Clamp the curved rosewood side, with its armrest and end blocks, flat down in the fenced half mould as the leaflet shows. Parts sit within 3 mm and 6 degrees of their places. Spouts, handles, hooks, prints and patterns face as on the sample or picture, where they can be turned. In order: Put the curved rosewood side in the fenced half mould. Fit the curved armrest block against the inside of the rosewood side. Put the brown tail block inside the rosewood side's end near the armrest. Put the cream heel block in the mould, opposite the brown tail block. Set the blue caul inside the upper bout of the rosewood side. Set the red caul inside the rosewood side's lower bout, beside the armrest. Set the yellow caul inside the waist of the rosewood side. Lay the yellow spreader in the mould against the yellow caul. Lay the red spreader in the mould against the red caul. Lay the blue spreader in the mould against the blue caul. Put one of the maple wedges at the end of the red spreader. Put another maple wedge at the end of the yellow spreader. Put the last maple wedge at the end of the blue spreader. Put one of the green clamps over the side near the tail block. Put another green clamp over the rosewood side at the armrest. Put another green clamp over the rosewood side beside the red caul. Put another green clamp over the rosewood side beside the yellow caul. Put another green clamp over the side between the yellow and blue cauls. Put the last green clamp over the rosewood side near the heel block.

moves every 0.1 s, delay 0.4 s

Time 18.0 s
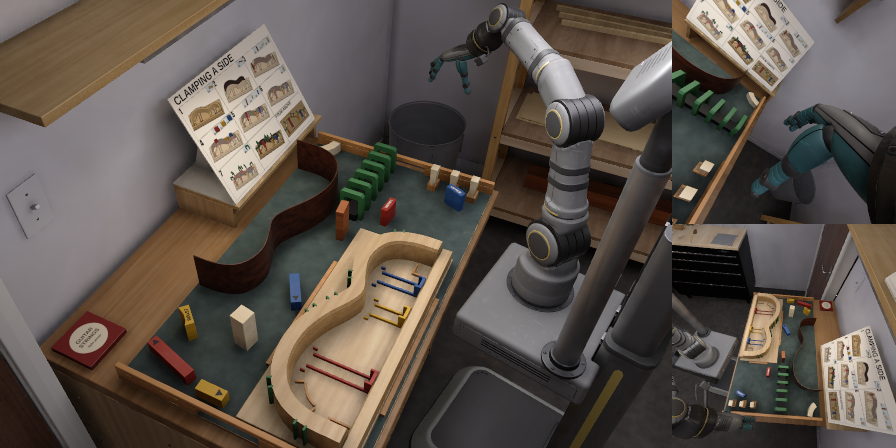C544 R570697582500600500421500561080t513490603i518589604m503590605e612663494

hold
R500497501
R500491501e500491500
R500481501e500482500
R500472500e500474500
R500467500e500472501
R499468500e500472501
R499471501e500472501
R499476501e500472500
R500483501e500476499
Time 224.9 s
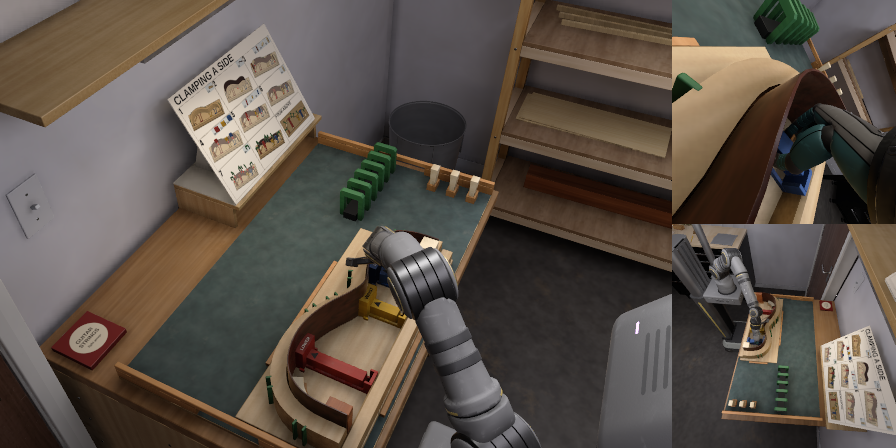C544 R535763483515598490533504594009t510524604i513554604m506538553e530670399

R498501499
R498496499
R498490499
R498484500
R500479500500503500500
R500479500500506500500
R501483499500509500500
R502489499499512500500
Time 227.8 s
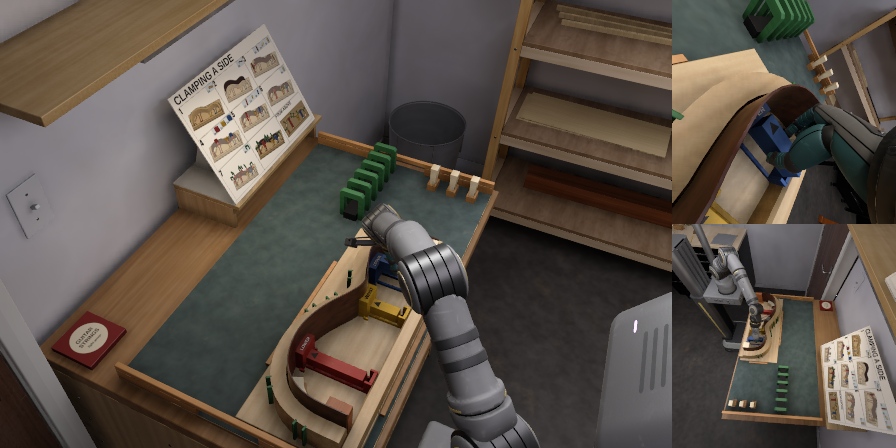C544 R535756483511597479540515591010t513524604i513555605m506538553e534668400

R501512501495500503500t501521492
R501508502
R501505503
R501503504
R500502502506500497500
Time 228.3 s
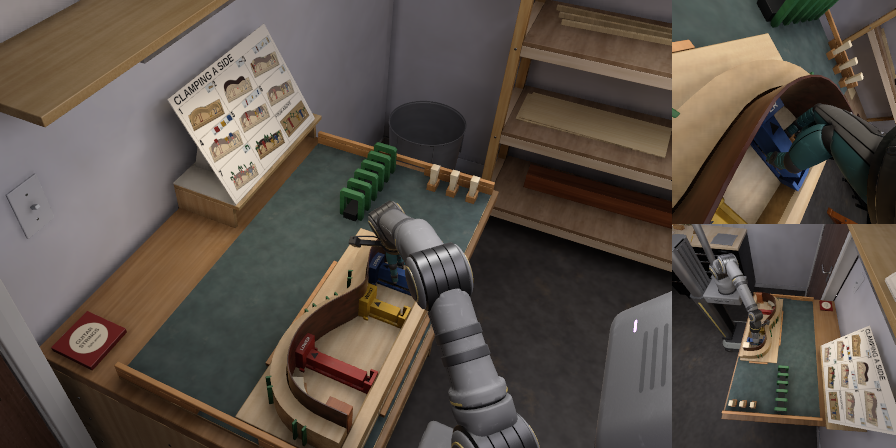C544 R535762483505594467538529588009t513524604i513555605m506538553e538674406

R499502499512500494500
R498503496516500492500e480489484
R497504496516500492500
R497504497512500494500
R496503498508500496500
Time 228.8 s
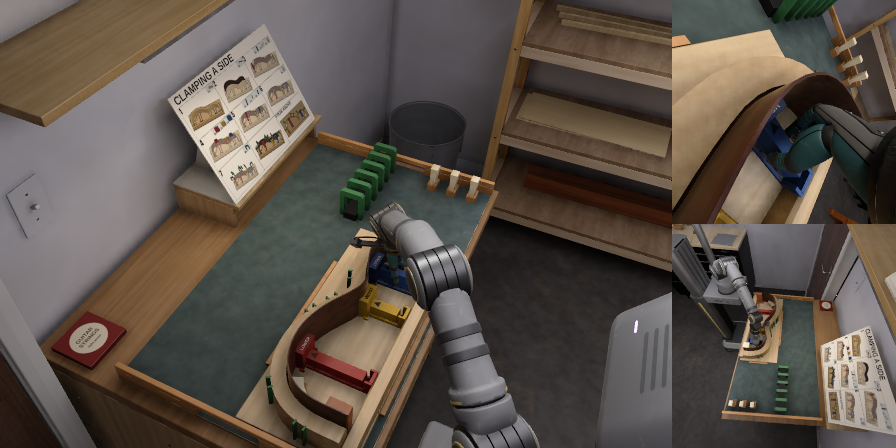C544 R536763484507596471539524589010t513524604i513554605m506538553e536674405

R497503499
hold
hold
hold
R499498500
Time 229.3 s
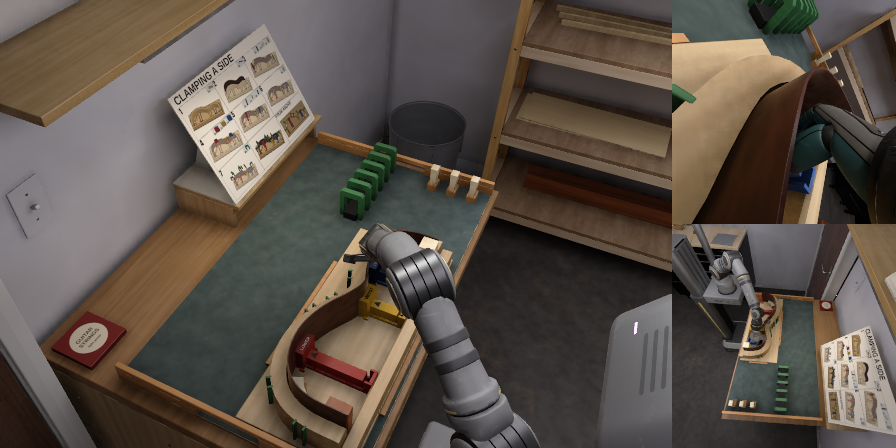C544 R535764483515598487540506591010t513524604i512556605m506538553e529672400

R499493500
R499485500
R499478500501500501500
R501476499504500506500
R503478497508501512500
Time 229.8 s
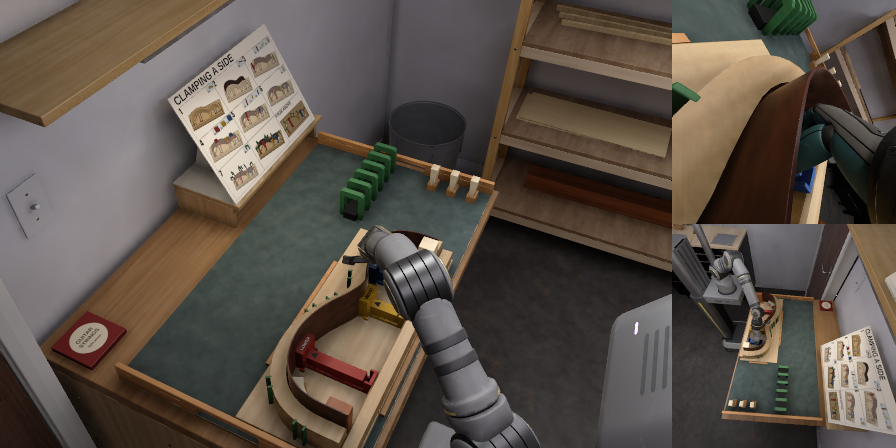C544 R535764483515598488540506591009t512525604i512556605m506538553e529672400

R504483497511501516500t502519494i503480493
R505489496512501518500
R504494496512501518500
R505496496512501518500
R505497497513501518500
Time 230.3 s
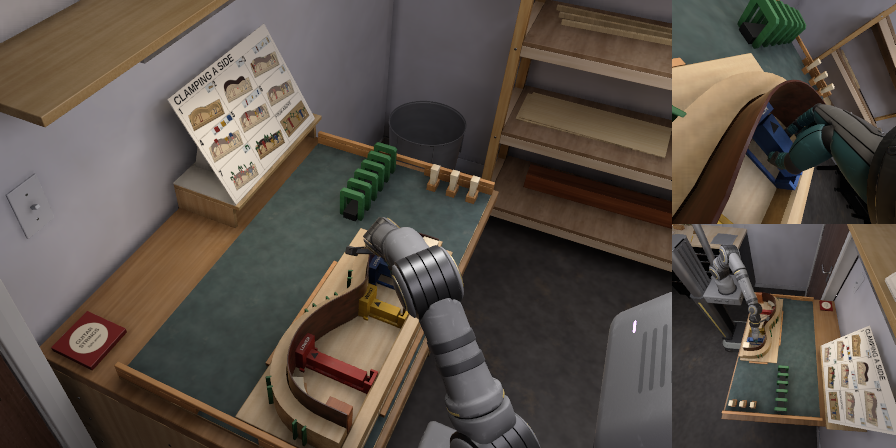C544 R535756483505600494540503591009t512525604i512556605m506538553e533665395

R505497497513501518500
R503497497510501514500
R502498498506500509500
R501499499503500504500
hold
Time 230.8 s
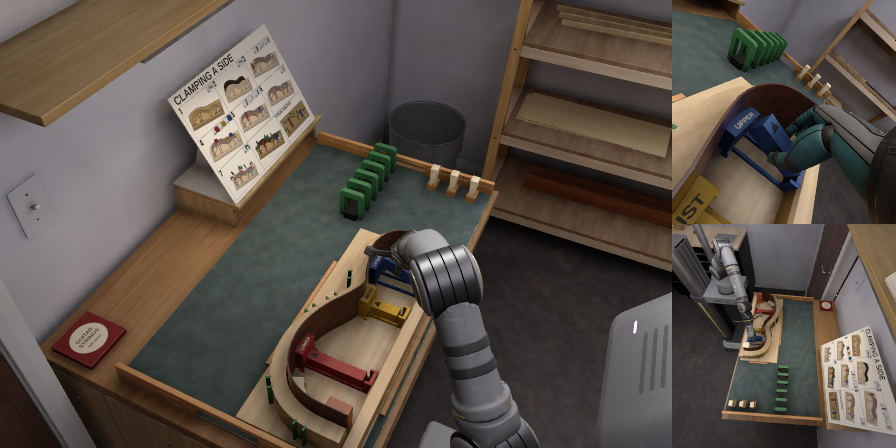C544 R536754482479597513541497591009t512525604i512556605m506538553e537659391

hold
hold
hold
R499499500499500499500
R499499500499500498500
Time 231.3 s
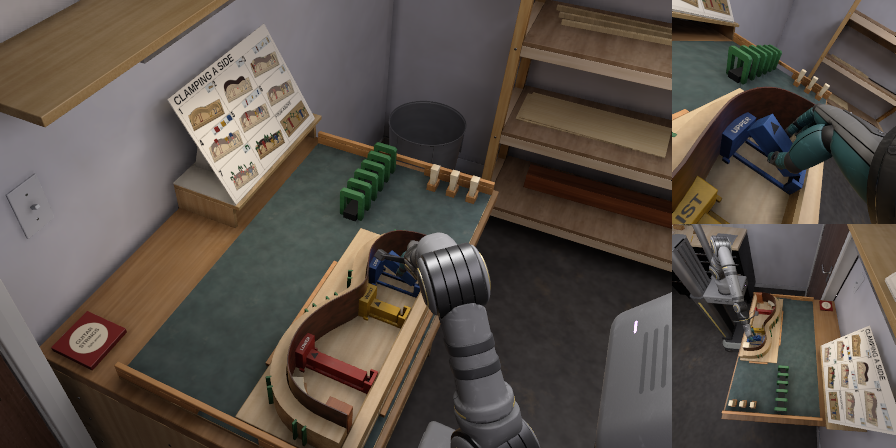C544 R537753482472594518542495591009t512525604i512556605m506538553e539658391

R498499501497500495500
R498499501496500492500
R497498502494501488500
R496497502492501485500
R495496503491501482500
R495497503490501480500
R495497502490501480500
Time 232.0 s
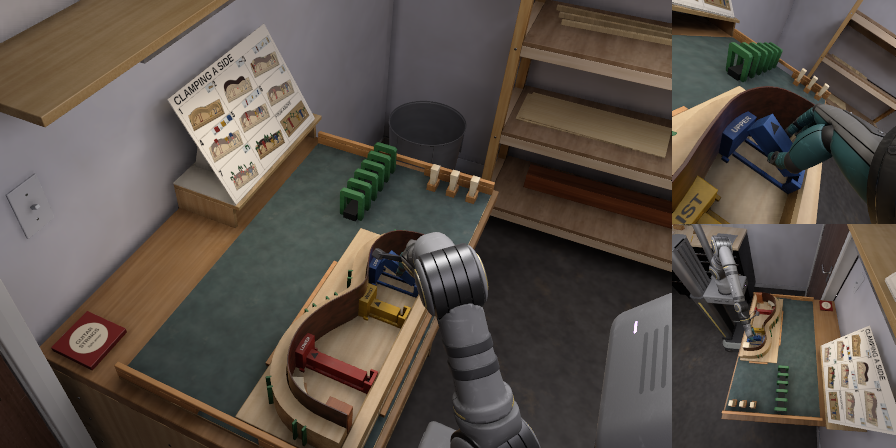C544 R537753482477596515542496591009t512525604i512556605m506538553e537659391

R496497502491501481500
R497497502492501484500
R497498502494500487500
R498499501495501491500
R498499501497500494500
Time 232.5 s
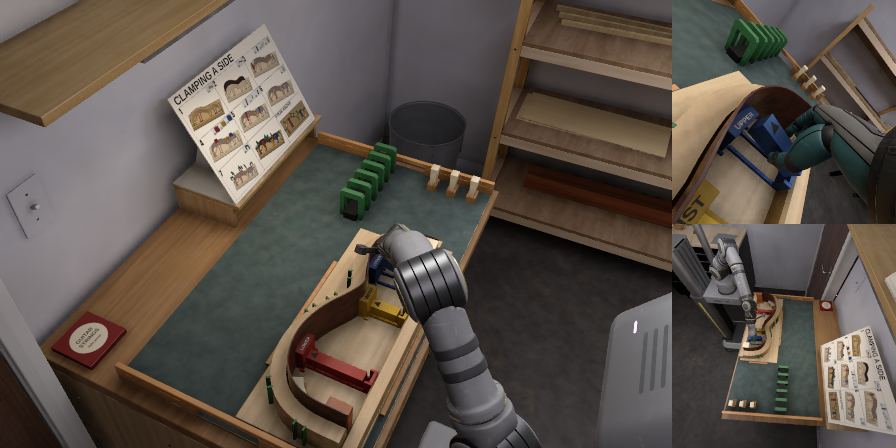C544 R536752482502600502542497591009t512525604i512556605m506538553e529663392

R499501500
R499502500499500499500
R499504500498500500500
R498504501497500501500
R498505502496500502500
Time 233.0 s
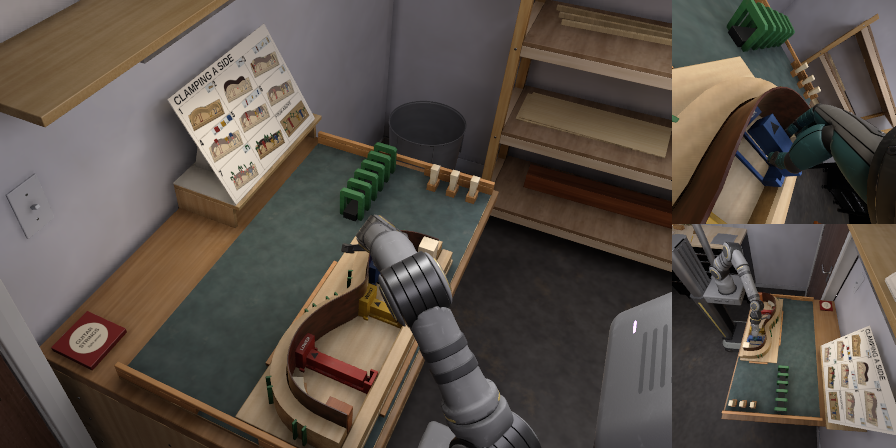C544 R535752483518598494543498590009t512525604i512556605m506538553e527666393

R499506502495500503500
R500509501494500503500
R501512501493500504500
R501515501492500504500
R501517501490500505500
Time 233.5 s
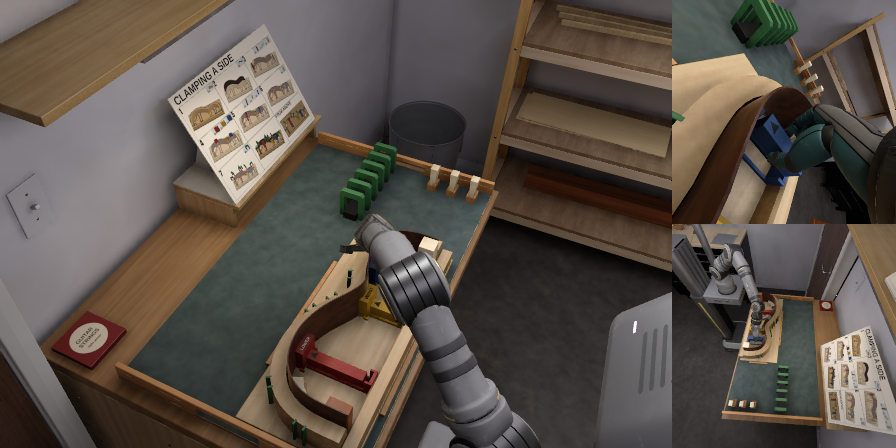C544 R535753483517598491543501591009t512525604i512556605m506538553e528667395

R501516501490500505500
R501515502492500505500
R501512502495500503500
R501509502
R501505503
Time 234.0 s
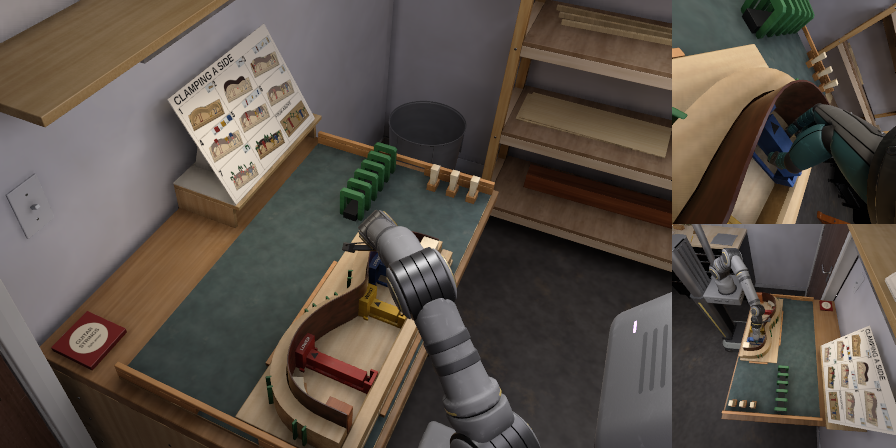C544 R535759483512597480542514590009t512525604i512556605m506538553e532671401

R501502503501500500500
R501502501506500497500
R499502498512500494500
R497502496515500492500
R496503496516500492500
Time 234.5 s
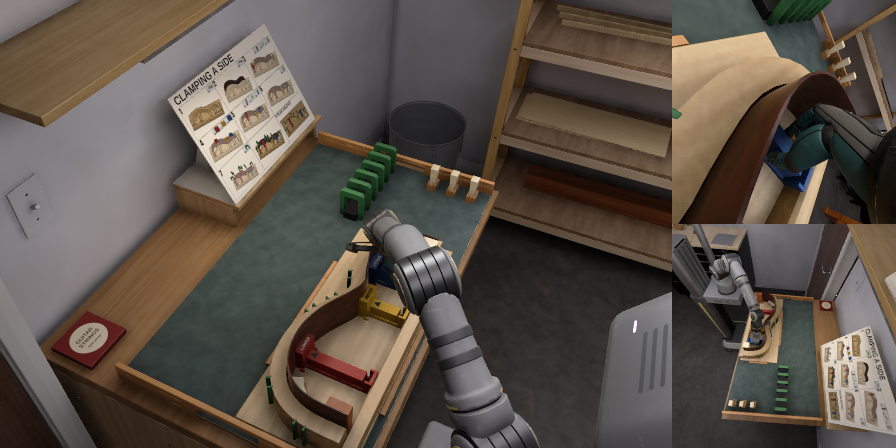C544 R535763484509596474542521589009t512525604i512556605m506538553e533674404

R496503497512500494500
R497503498508500496500
R497503499e493502497
Re499501500
R499503500
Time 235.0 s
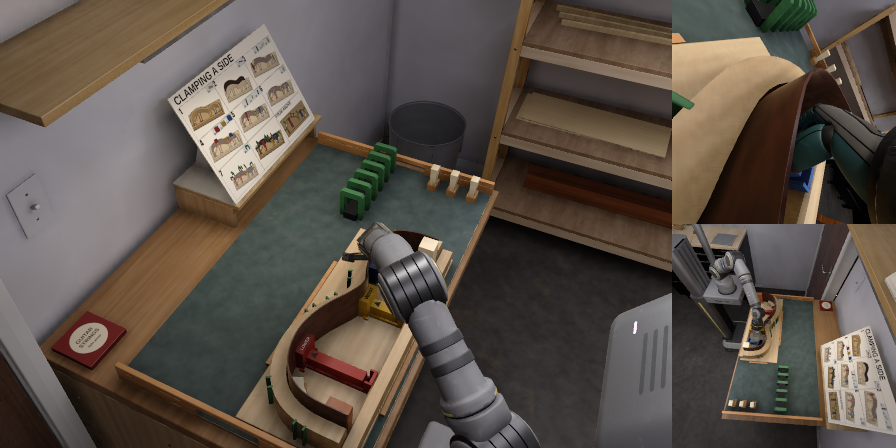C544 R535764483517598490543502590010t512524604i513555605m506538553e524673398

hold
hold
R499498500
R499493500
R499485500
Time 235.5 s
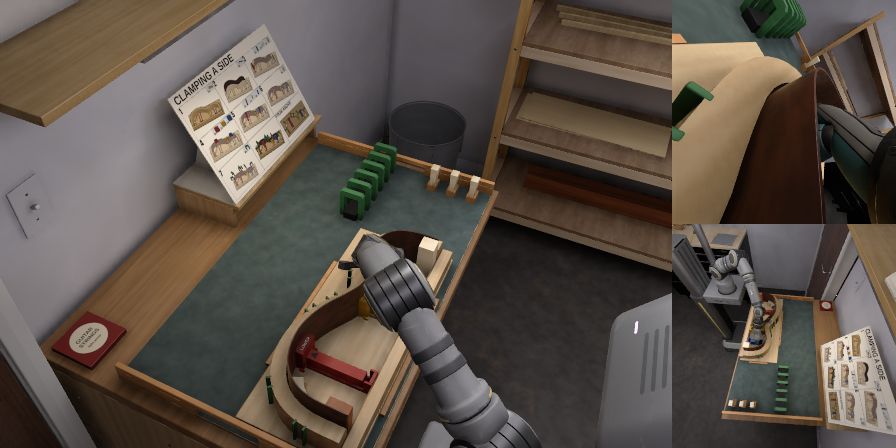C544 R535764483519598495543496590010t512524604i512555605m506538553e522674397

R500479500
R499479500499499496500
R499483501497499492500
R499487501495499488500
R499489501494499487500
R498492500493498484500
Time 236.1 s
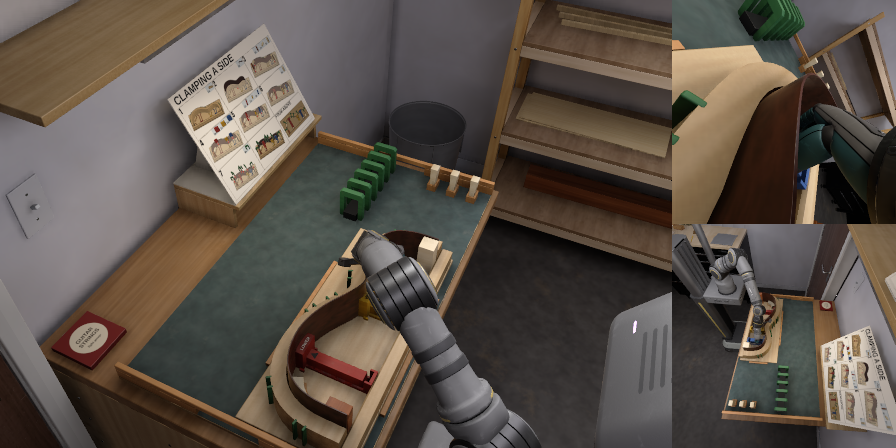C544 R535760483519598495543497590009t512524604i513555605m506538553e524671395

R498495500492498480500
R499497500491497478500
R499498500491498477500
R500498500492498480500
R500499500494498483500
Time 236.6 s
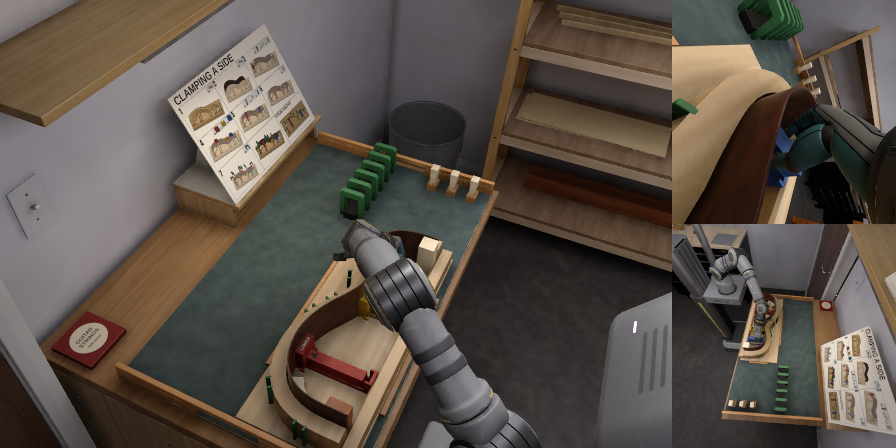C544 R535755483536593488540496591009t512524604i513555605m506538553e521674396

R500499500495498486500
R500499500495499487500
R500499500496499489500
R500500500497499492500
R500499500498499495500
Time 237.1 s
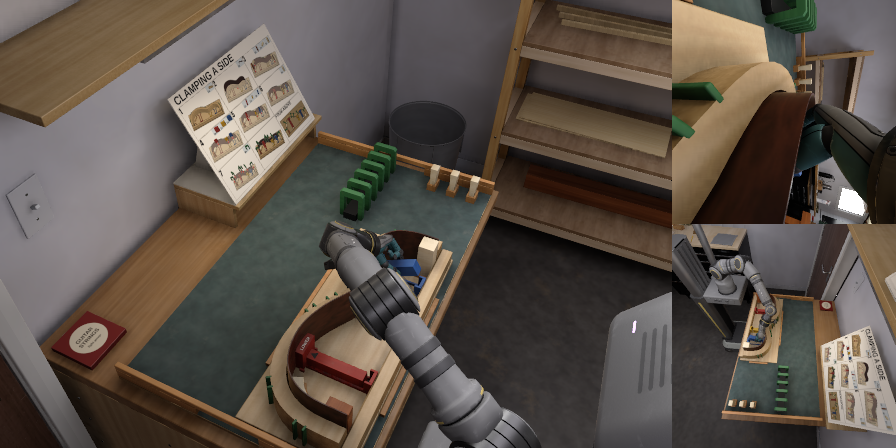C544 R535754483561577480536496593009t512524604i513555605m506538553e516683399

hold
R499500500
hold
hold
R499500500501500501500
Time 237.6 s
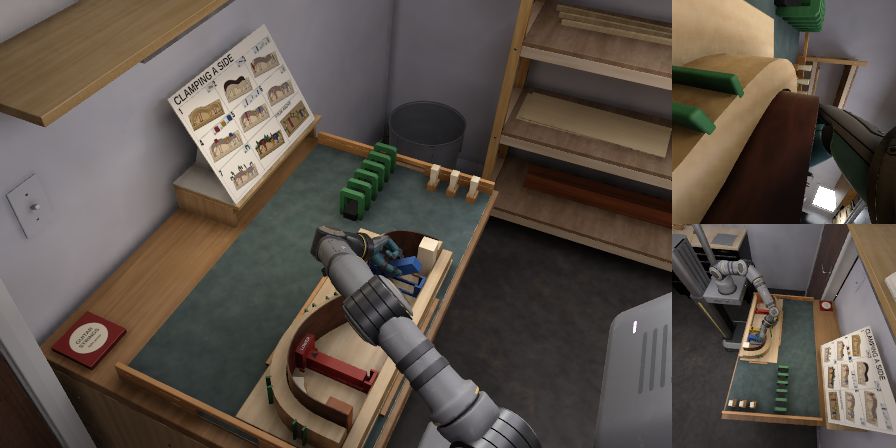C544 R536753482570567477534496594009t512524604i513555605m506538553e515687400

R499500500501501502500
R499499500502501505500
R500498500503501507500
R500497500504501511500
R501497500505502514500
R501497500506503517500
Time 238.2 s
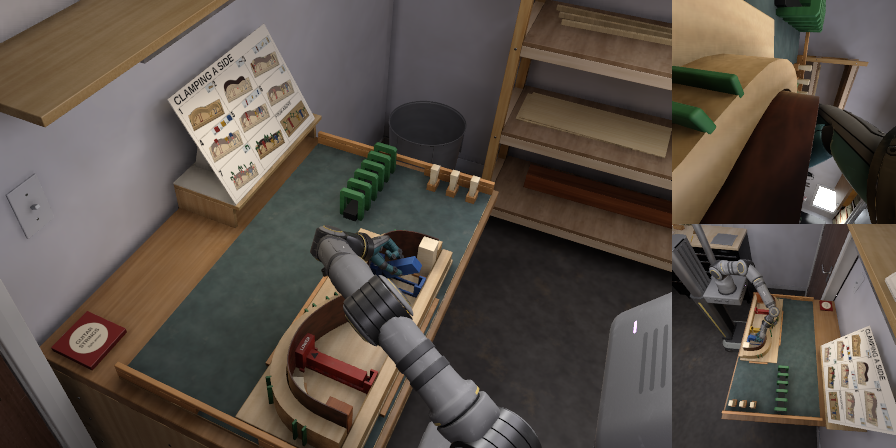C544 R536753482568569477535496594009t512524604i513555605m506538553e515686400

R501497500507503519500
R501496500507503521500
R501496500508503521500
R502497500507502520500
R501498500507502518500
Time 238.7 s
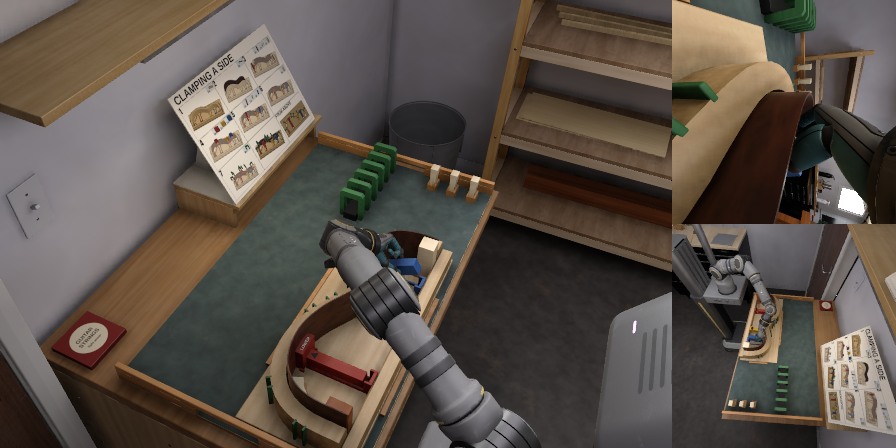C544 R535753483553583481538497592009t512524604i513555605m506538553e518679398

R501498500505502516500
R500498500504502513500
R501498500503501509500
R500499500502501506500
R500501500
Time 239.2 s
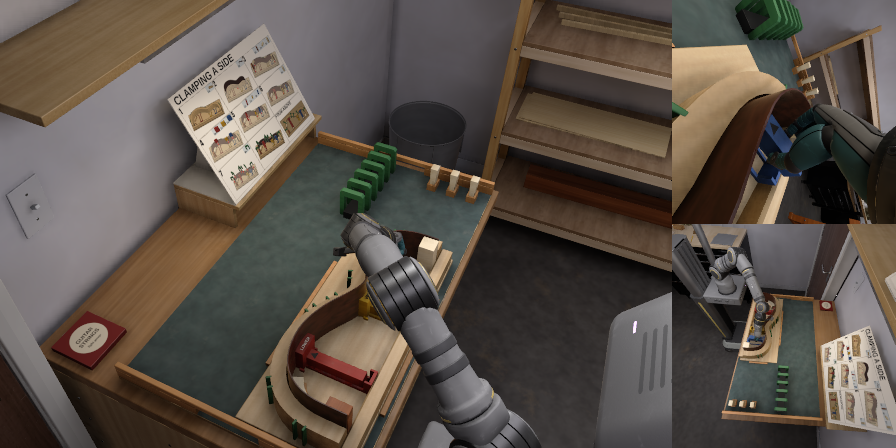C544 R535752483528595489542498591009t512524604i513555605m506538553e524670395

R500502500
R499503501499500501500
R499504501498500501500
R499505502496500502500
R499507501495500503500
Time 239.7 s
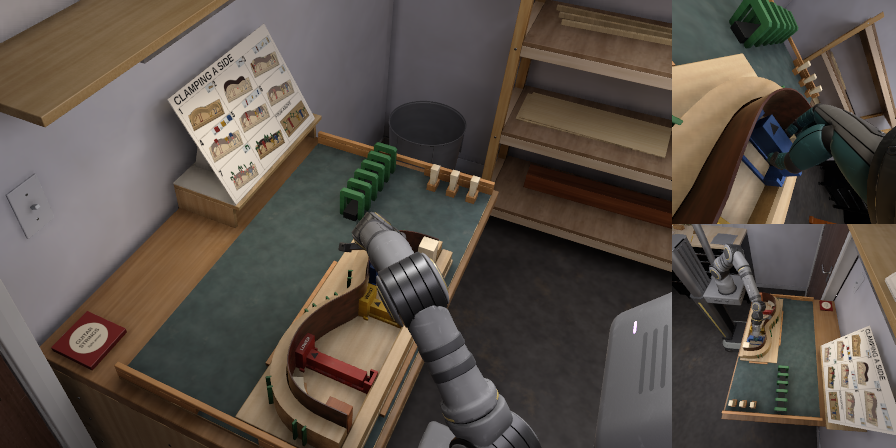C544 R535752483519598491543500590009t512524604i513555605m506538553e526668394

R500510501494500503500
R500512501493500504500
R500515501492500504500
R500517501490500505500
R500517501490500505500
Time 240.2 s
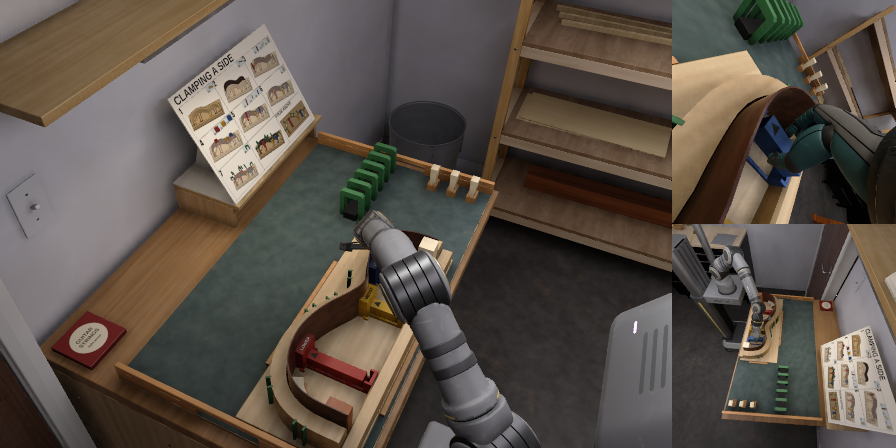C544 R535755483516598486543506590009t512524604i512555605m506538553e528669397

R501515502491499505500
R501512502
R501509502
R501505503
R501503503501500500500
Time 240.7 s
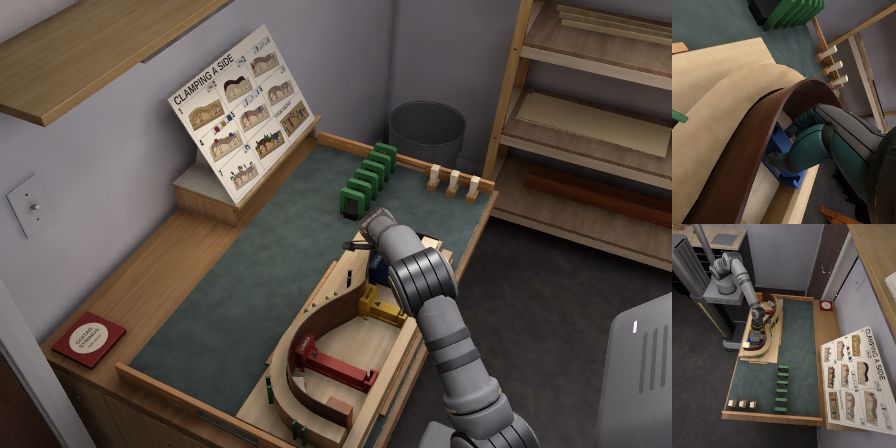C544 R535761483510596474542520588009t512524604i513555605m506538553e532673403

R500503502506501497500
R499504499512501494500
R497504497515500492500t503521493i503484494
R497505496515500492500
R496505497512500494500
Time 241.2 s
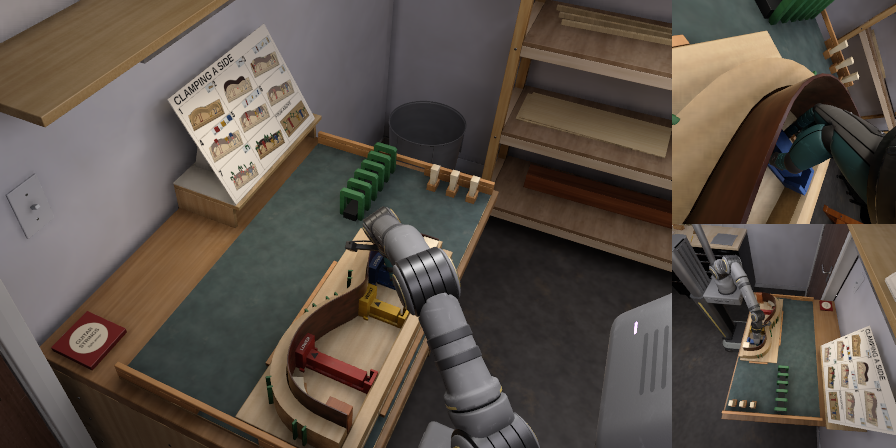C544 R535764484509596473542521588010t512523605i513554605m506538553e533675404

R496505498508500496500
Rt503522492
R497505500
hold
hold
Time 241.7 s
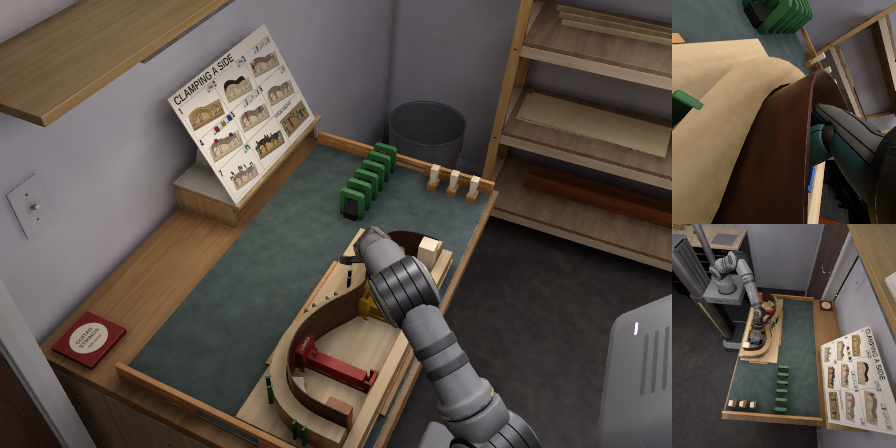C544 R535764484518598491544500590010t512523605i513554604m506538553e523674398

R499503501500500500500t504519494i503484495
R499501501t503513496i502489497
Rt501505499i501496499
Rt500499500i500501500
Rt500499500i500502500
Rt500499500i500502500
R500500500t500498500i500502500
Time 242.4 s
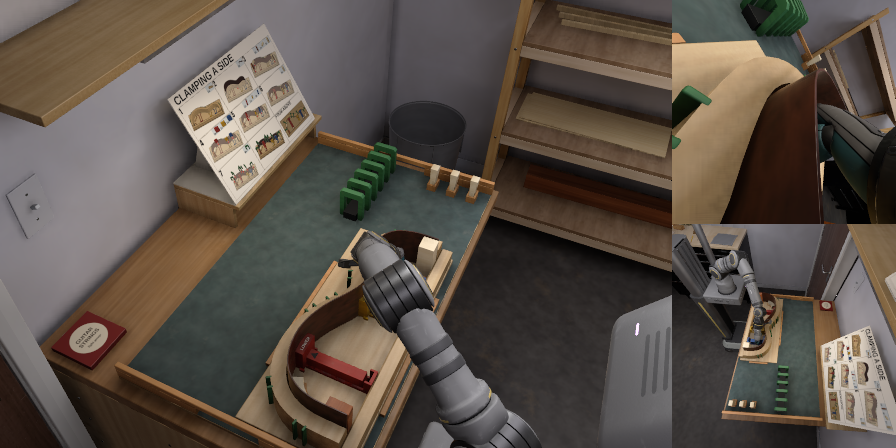C544 R535764483519598493544498590010t512524604i513555605m506538553e522674397

Rt501496500i500504500
Rt501495500i500503500
Ri500501500
Ri500499500
R500499500i500499500m500499504
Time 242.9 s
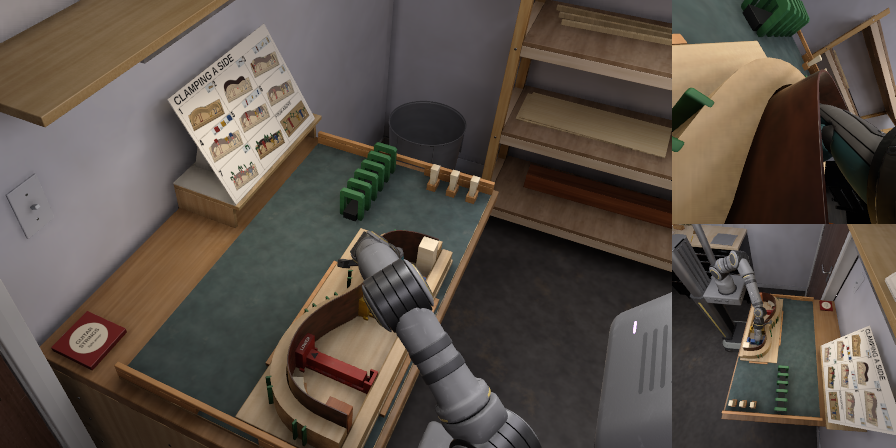C544 R534765484519598493543498590014t511521604i513558605m506538553e522674397

R500495500i500501501m500498506
R500489500m500498506
R500478500m500500505
R500467500i500501500m499500504e512481493
R500454500
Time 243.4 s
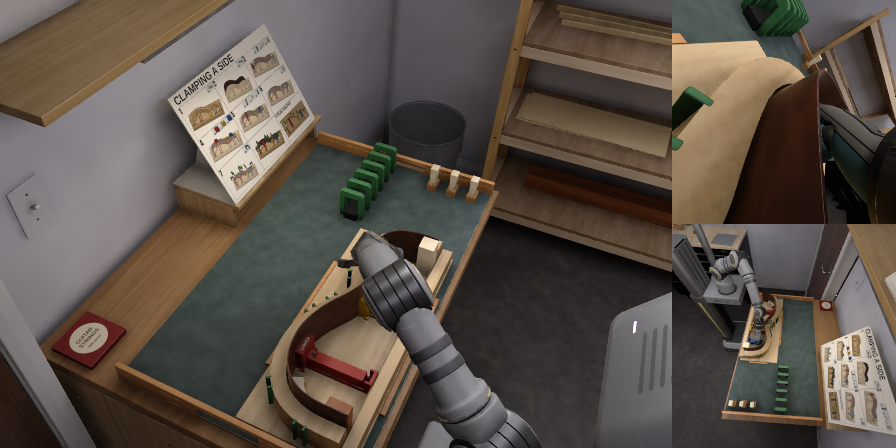C544 R534764483519598493544498590019t512517604i513560605m506537556e522674397

R500445500
R500445500t501500500
R500451500
R500464500
R500476500
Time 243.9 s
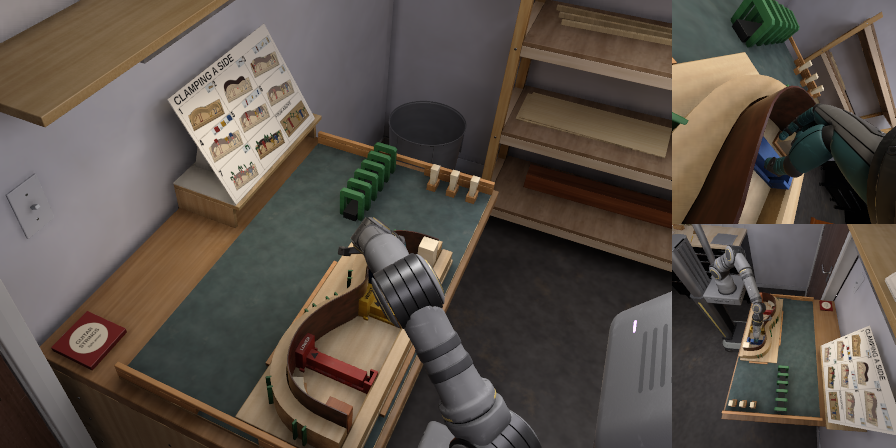C544 R534750483519598493544498590019t512517604i513562605m505536562e526667394

R500487500
hold
hold
hold
hold
